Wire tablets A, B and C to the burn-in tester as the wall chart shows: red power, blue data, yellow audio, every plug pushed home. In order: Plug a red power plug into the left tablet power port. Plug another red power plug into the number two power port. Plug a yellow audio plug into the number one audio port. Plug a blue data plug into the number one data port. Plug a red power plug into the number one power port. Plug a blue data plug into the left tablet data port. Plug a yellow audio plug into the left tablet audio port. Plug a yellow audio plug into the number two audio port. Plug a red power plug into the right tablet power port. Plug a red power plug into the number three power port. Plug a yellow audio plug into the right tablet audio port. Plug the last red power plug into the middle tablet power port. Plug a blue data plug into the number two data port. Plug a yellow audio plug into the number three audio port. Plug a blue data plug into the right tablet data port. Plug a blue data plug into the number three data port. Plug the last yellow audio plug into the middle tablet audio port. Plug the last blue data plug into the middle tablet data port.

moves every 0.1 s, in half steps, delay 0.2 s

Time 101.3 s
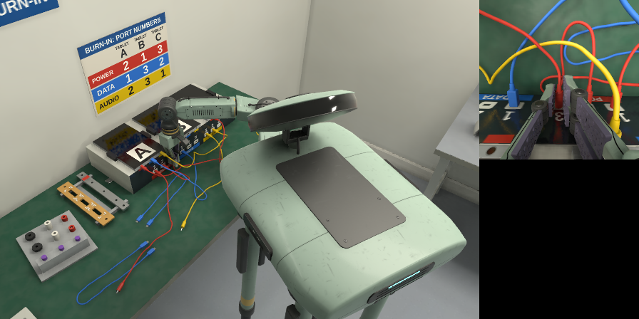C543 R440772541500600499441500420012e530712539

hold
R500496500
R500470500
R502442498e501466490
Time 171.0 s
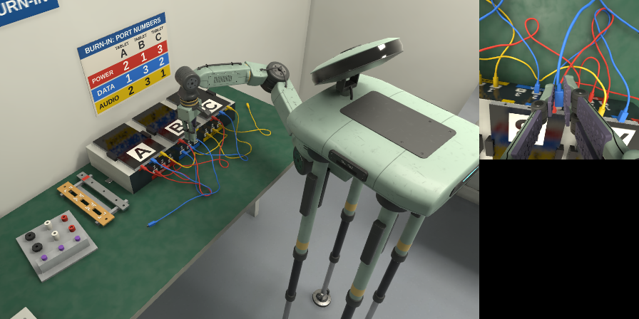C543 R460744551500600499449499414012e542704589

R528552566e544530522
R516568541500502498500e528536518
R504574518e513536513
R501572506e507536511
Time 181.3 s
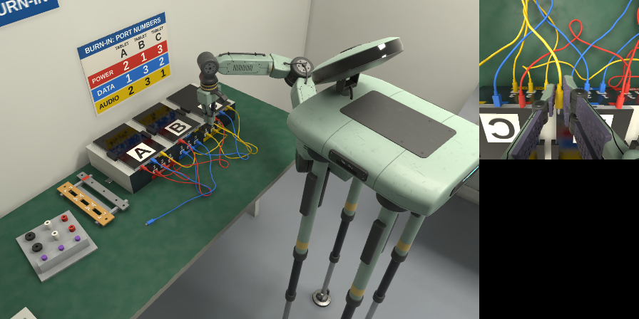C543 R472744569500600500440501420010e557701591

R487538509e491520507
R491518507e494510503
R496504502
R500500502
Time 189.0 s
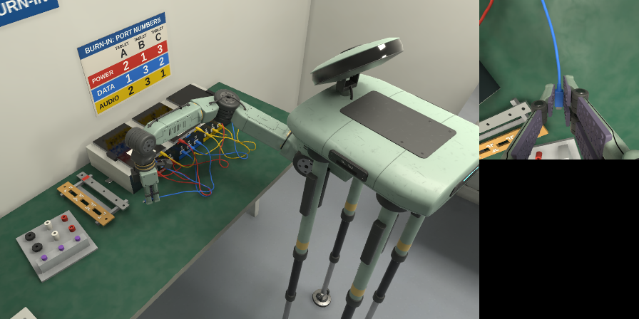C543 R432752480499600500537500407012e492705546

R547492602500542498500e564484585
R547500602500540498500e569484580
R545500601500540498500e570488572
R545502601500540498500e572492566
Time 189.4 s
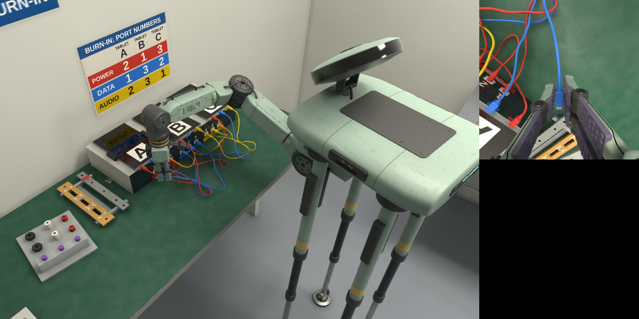C543 R441748502499600500506500400012e506701564

R545502599500540498500
R542500597502538498500
R542500595502538498500
R542500595500538500500e578494543
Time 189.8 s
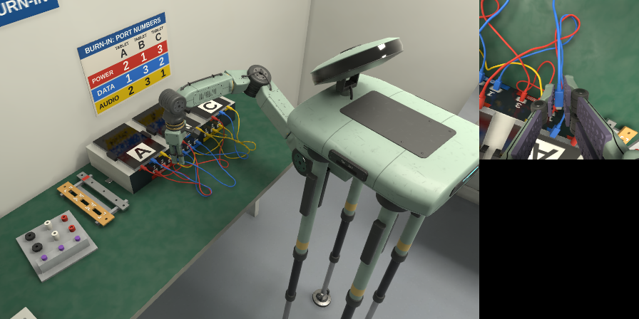C543 R451748523500600500476500403012e522700578

R542502593500536500500e575494536
R540502591500536498500e573496530
R534504587500534498500
R517516581502524500500
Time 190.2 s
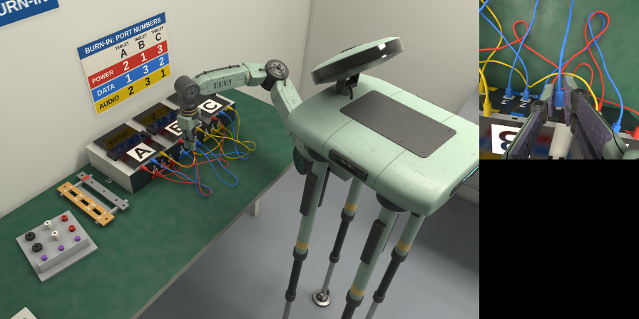C543 R460748544500600499450499414012e539700586

R498528570502512500500
R482530550
R475522530
R481512514
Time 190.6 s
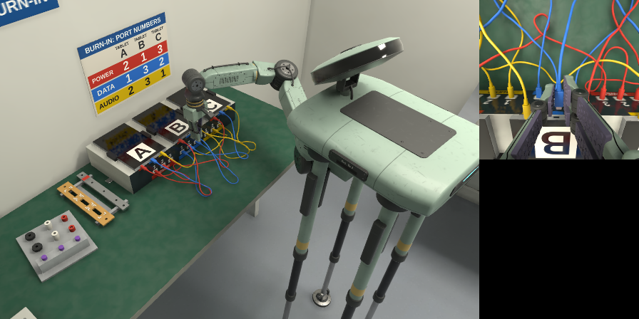C543 R461753559500600499440500420012e545704590

hold
hold
hold
hold
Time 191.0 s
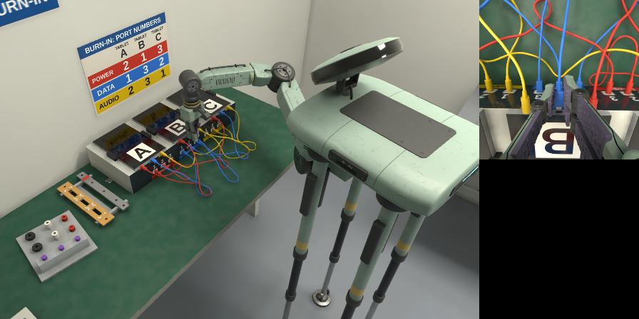C543 R459755561500600500440500420012e543705590

R498498502
R496498502e498494496
R492500505e496494496
R492500505
R493500507
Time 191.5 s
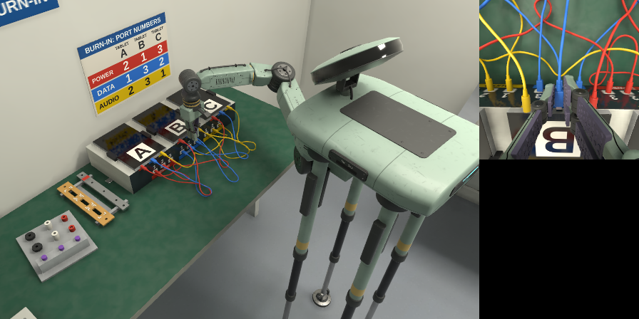C543 R458754561500600500440500420012e543704590

R491500507
R489500509
R487500511
R485500511
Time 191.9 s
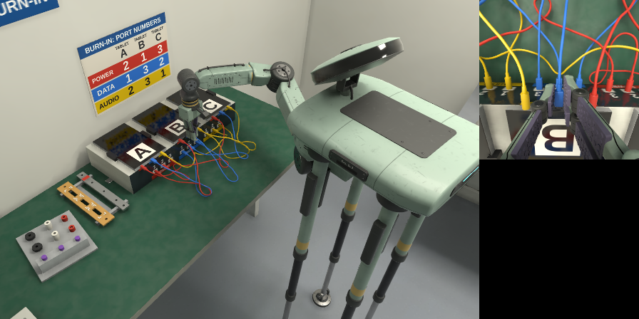C543 R457754562501600500440500420012e542705589

R485500511
hold
hold
R494500505
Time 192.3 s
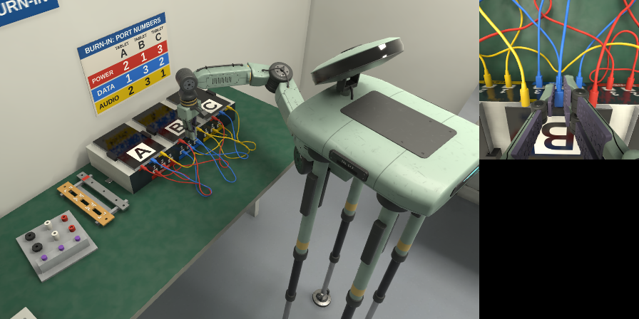C543 R456754563502600499440500420012e540705589

R500500502502500504514
R500500500
hold
hold
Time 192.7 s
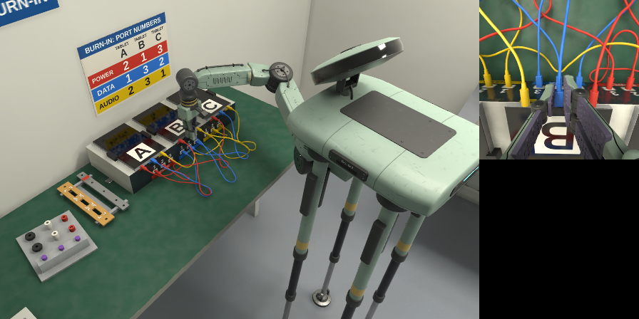C543 R456754563501600500441500420014e541705589

hold
hold
R502496500
R502472500
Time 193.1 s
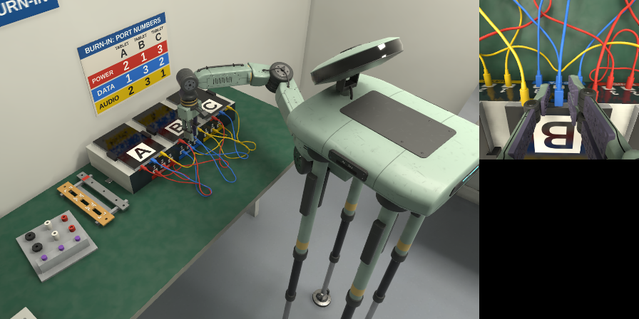C543 R456754563500600500440500420026e541705589

R502448498498500502500e505474492
R506432495
R511426491500500500540
R528432477500500500540
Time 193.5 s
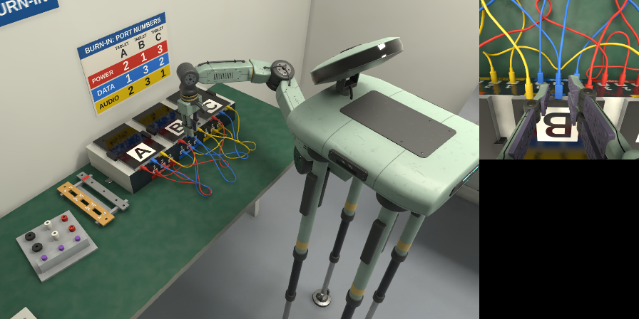C543 R457744562499600499440499420026e542700588

R547444464500500500540e533466491
R562464454502500500540e542476498
R568486448502500500540e533510513
R566498448500500500540e530518518
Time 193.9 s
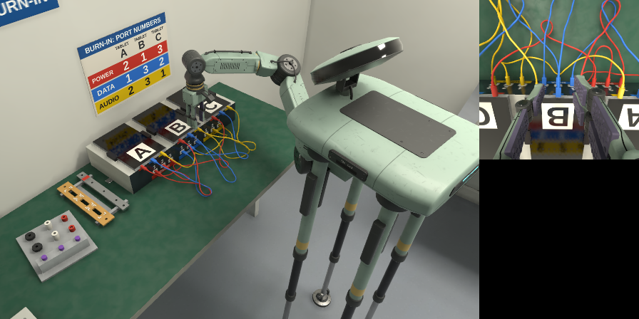C543 R466732555499600500441499420051e549694586

R566502450498502500540
R564500450498502498540
R560500455500500498540
R555502457500500498534
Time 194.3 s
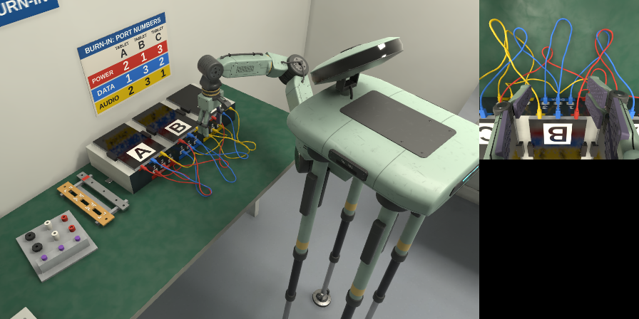C543 R481732543498600500440499420086e556696589

R551502461e528492500
R530500477
hold
R500502498
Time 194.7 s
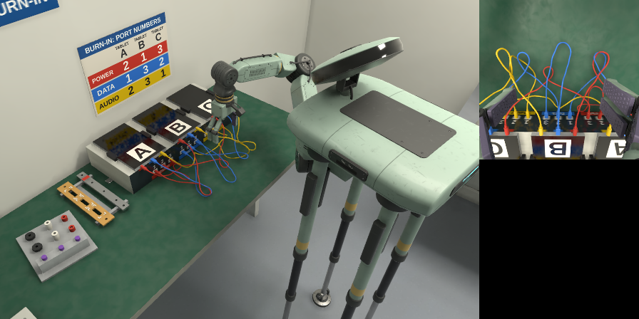C543 R491732536498600501440500420120e561694589

R500502500
hold
hold
hold
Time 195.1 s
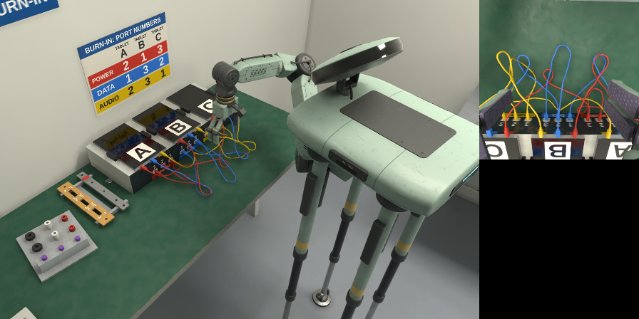C543 R491732536499600501440500420120e561694589

hold
hold
hold
hold
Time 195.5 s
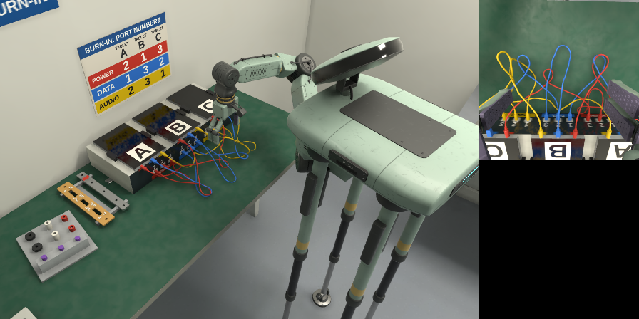C543 R491732536499600500440500420120e561694589

hold
hold
hold
hold
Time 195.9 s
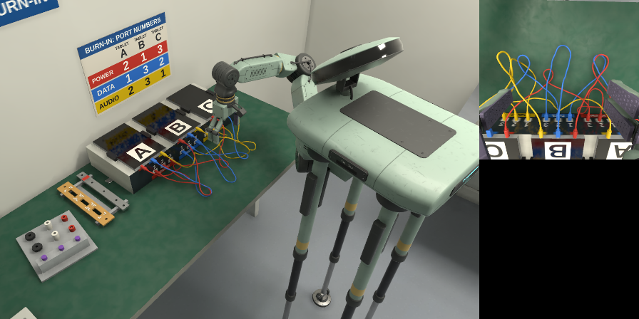C543 R491732536499600500440500420120e561694589

done
